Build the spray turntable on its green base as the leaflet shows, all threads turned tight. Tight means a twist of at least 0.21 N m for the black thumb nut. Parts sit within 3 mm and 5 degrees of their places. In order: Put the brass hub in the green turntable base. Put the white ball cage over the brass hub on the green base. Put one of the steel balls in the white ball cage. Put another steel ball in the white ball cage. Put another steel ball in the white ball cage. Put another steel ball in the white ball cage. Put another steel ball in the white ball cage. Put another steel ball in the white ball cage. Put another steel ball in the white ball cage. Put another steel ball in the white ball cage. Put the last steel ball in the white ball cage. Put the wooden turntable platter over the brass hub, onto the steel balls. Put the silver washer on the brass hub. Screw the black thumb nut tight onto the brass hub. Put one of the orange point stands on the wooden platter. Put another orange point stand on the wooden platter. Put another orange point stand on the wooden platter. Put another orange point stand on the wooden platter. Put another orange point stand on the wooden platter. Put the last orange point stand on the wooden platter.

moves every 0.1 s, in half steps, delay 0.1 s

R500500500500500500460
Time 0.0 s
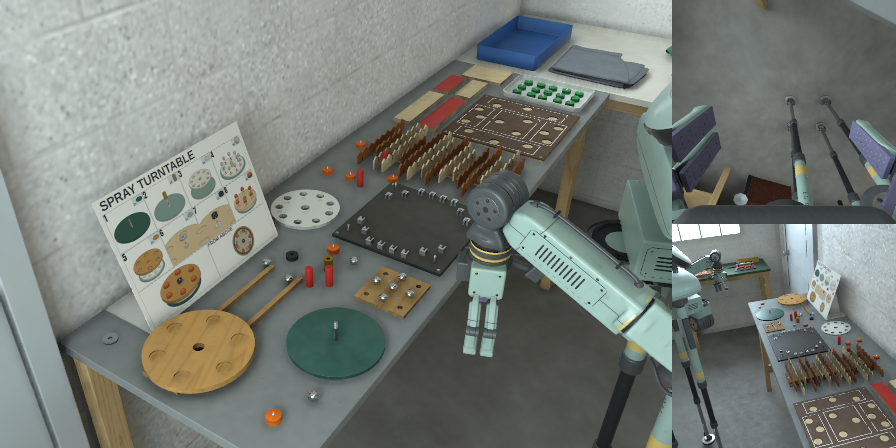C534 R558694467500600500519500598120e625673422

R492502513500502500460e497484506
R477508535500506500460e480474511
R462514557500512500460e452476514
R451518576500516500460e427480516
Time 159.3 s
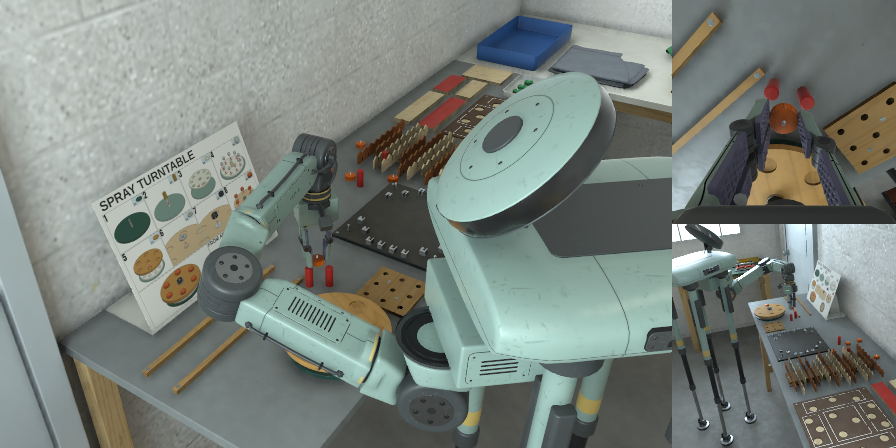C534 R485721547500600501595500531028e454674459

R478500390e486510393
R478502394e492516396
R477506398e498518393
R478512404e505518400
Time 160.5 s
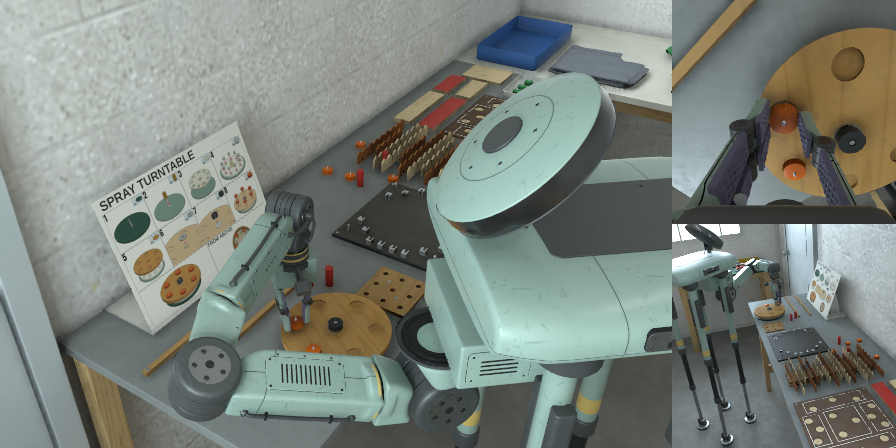C534 R477727510500600500595500531028e453681424

hold
R500502500
R500506500
R500508500
R500510500
R500510500
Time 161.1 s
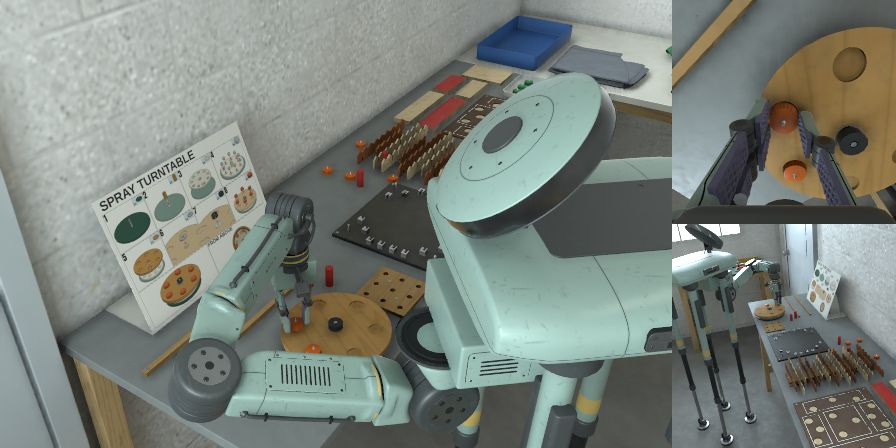C534 R477729510500600500595500531028e453682424

R500508500
hold
hold
hold
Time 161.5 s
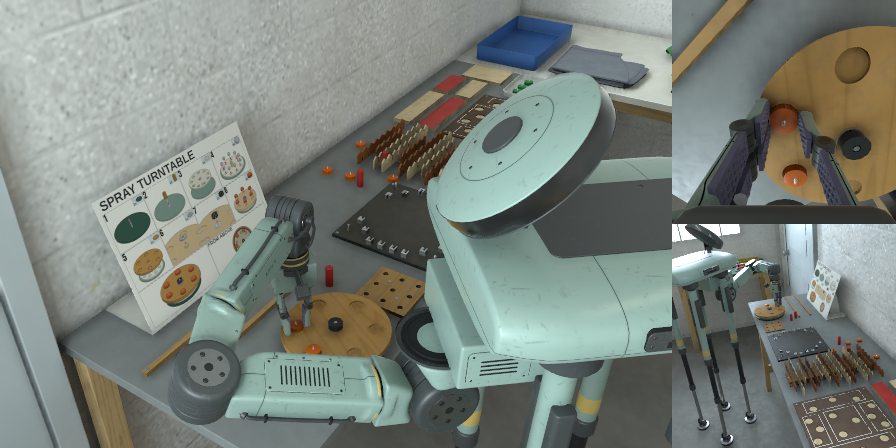C534 R477730510500600500595500531028e453683424

R500500500500500500512
hold
hold
hold
hold
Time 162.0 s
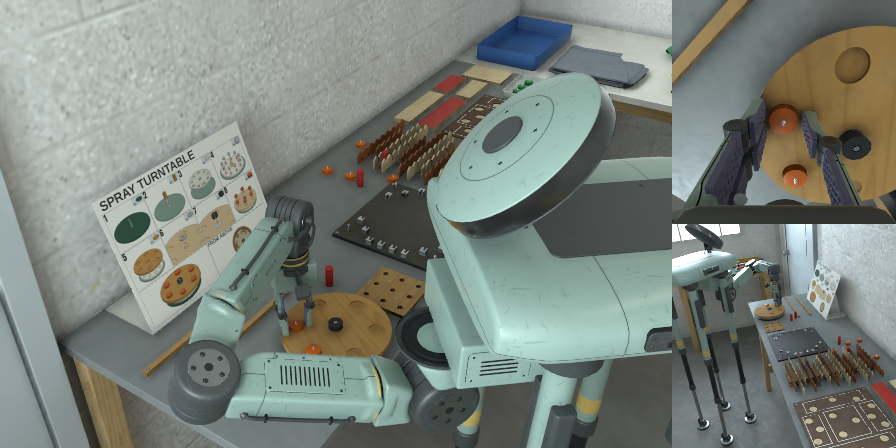C534 R478730510500600500595500531040e453683424

hold
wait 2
R500480500
R500460500
R500456500
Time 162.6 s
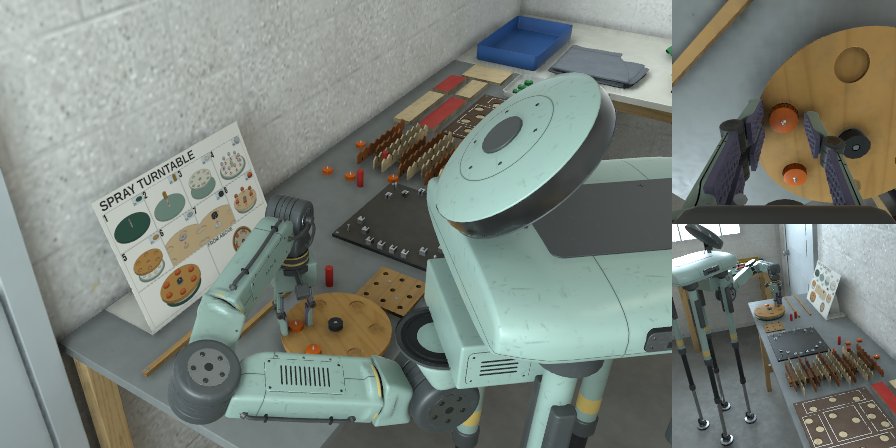C534 R477727510500600500595500531040e453681424

R500464500
R500480500
R500494500
hold
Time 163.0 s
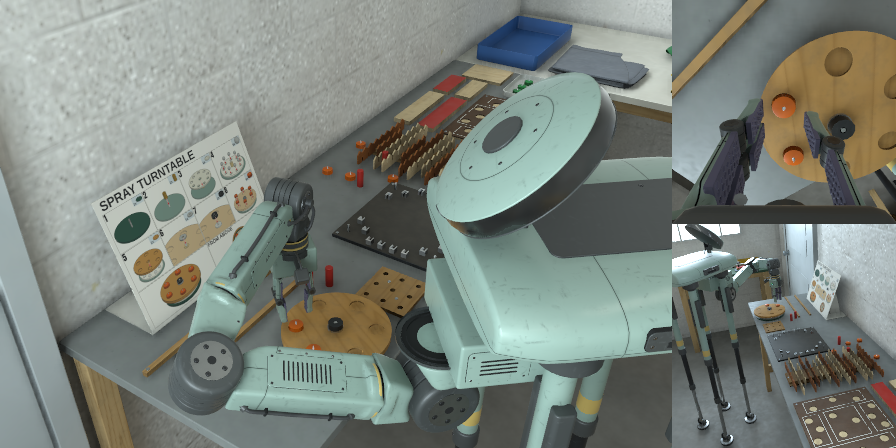C534 R477721510500600500595500531040e454679424

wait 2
B499498499
B497495499
B494492498
B492488496
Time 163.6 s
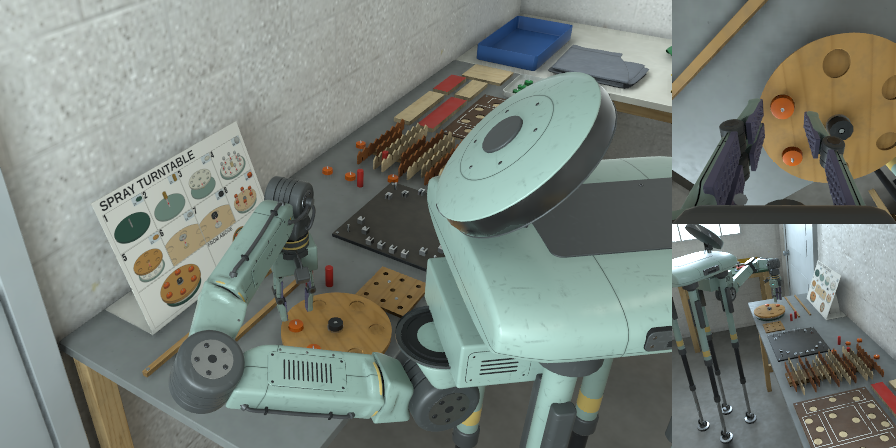C534 R478721511500600500595500531040e455679427

B491485495
B489482495
B487479494
B484476492
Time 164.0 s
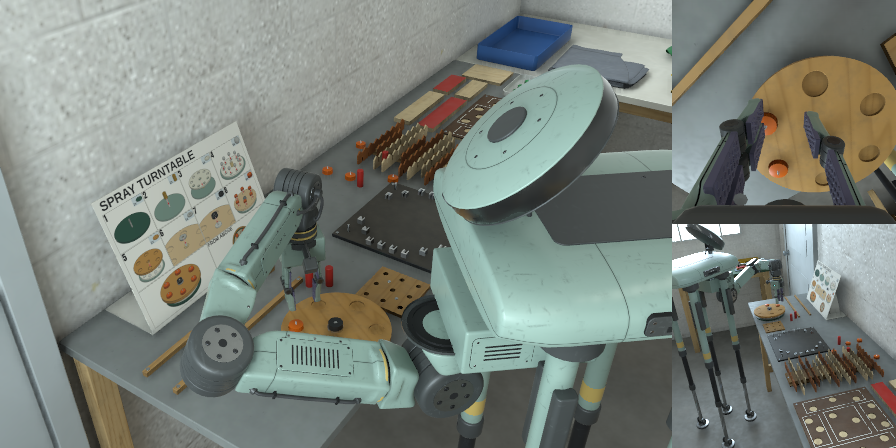C534 R482721520500600500596500530040e458679438

B482473492
B481471491
B480469490
B478466489
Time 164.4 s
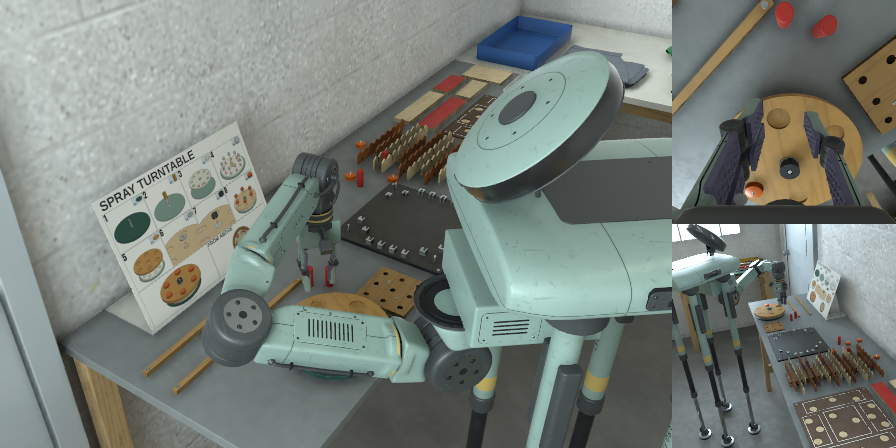C534 R490721536500600500596500527040e464679455

B477464489
B476462489
B475460488
B473459487
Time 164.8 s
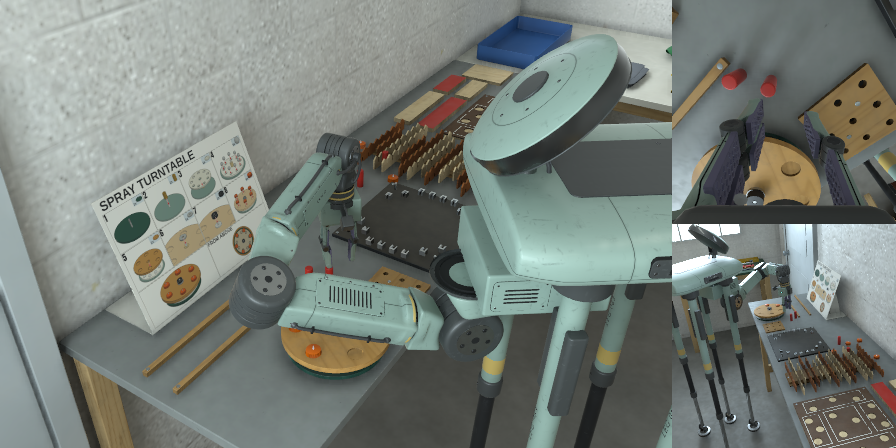C534 R501721557500600500597500524040e472679477

B472457487
B472457487
B472457487
B471456486
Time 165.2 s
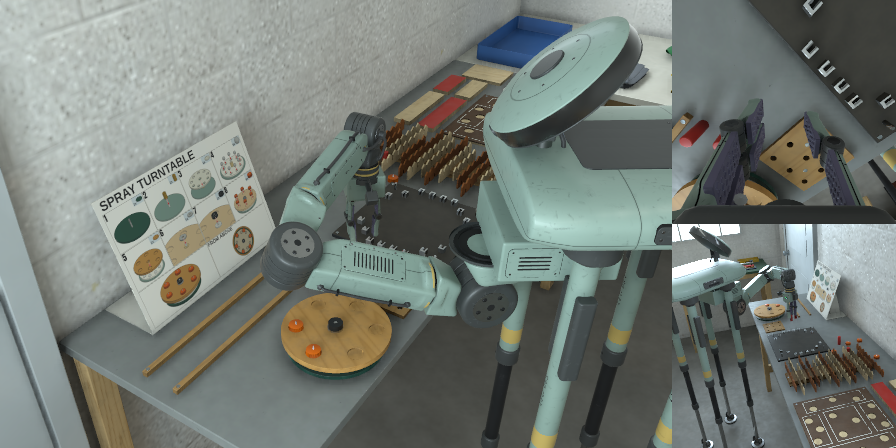C534 R515721581500600500598500520040e483679502

B471455486
B471455486
B471455486
B471456487
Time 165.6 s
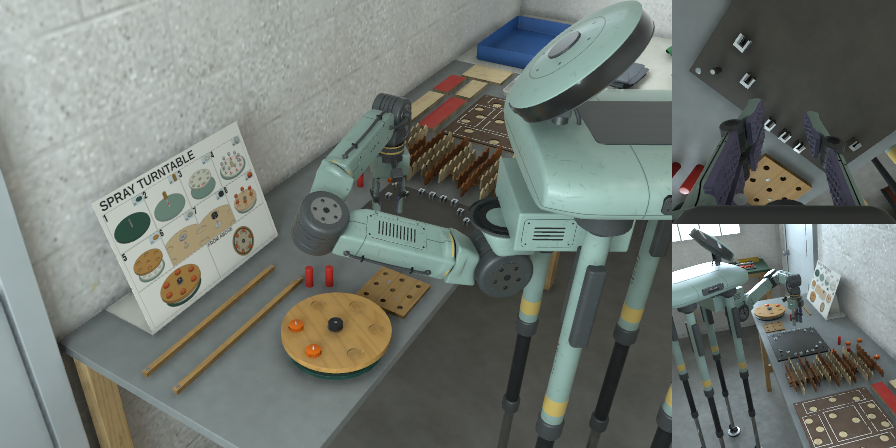C534 R530721605500600500599500516040e495679528

B471457487
B473458487
B474459487
B474460488
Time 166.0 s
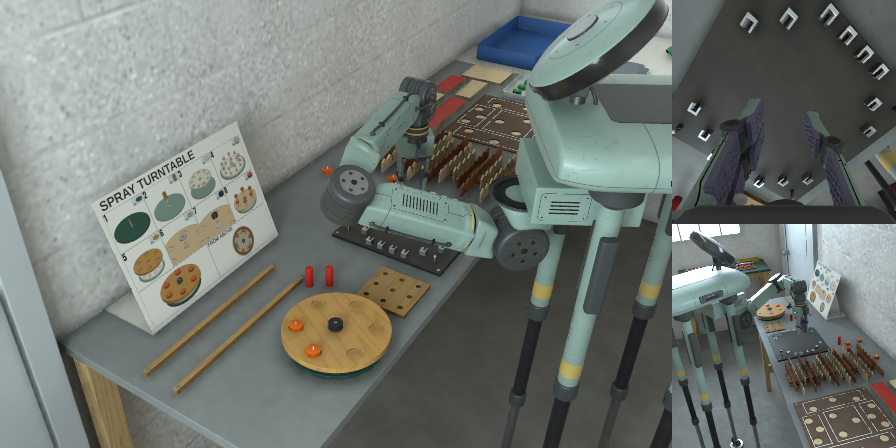C534 R548721630500600500599500511040e507679552

B475462488
B477465489
B479467490
B480469490
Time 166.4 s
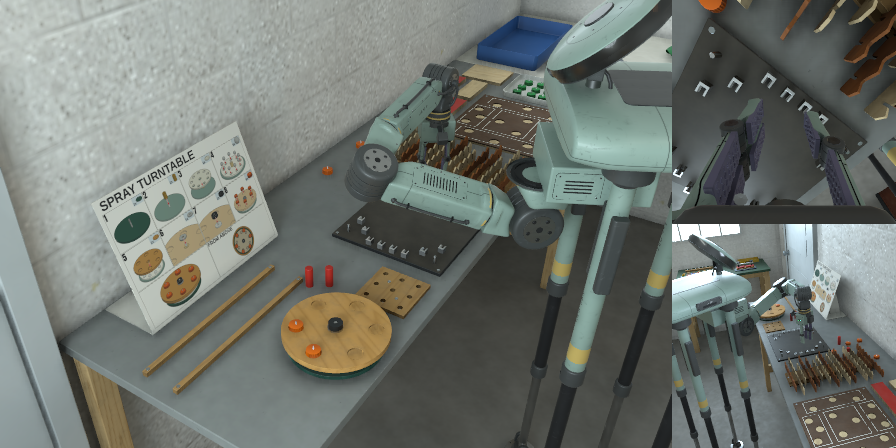C534 R560721646500600500600500508040e519679571

B482471491
B484475492
B486478493
B488481494
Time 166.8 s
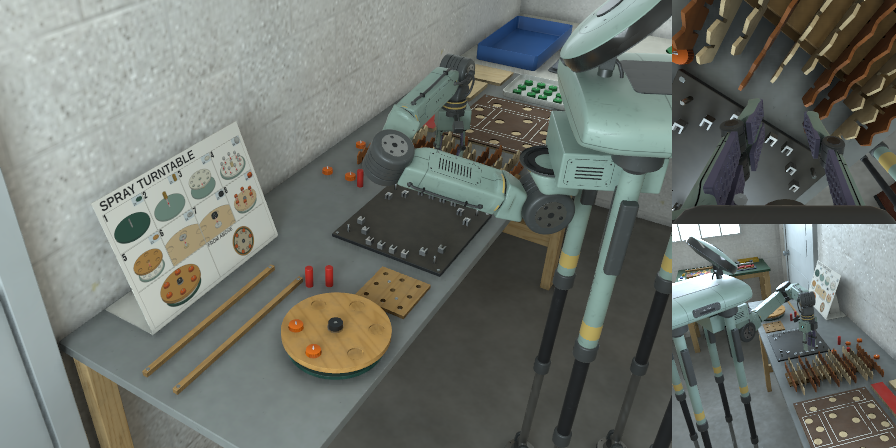C534 R571721660500600500600500506040e527679586

B489483495
B491487496
B494490497
B496493498
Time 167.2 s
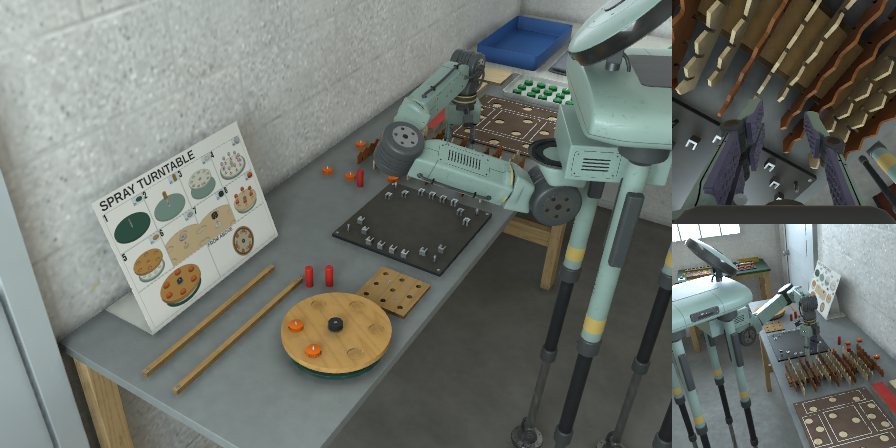C534 R578721668500600500600500504040e532679593

hold
hold
hold
hold
